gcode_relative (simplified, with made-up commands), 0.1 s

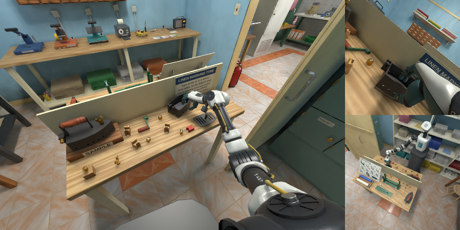R 625 -333 85, 37 21 -91, 79 45 42, 38, tips 15 20 125, 24 73 125, 7 74 125, -10 40 66, -22 39 60. Base. Head -20 43. Camera 84 -33 618, 66 -25 -71, -34 -94 1

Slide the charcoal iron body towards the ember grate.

G91 G1 X2.5 Y1.9 Z-7.1 A0.0 B0.0 C0.0 S38.5
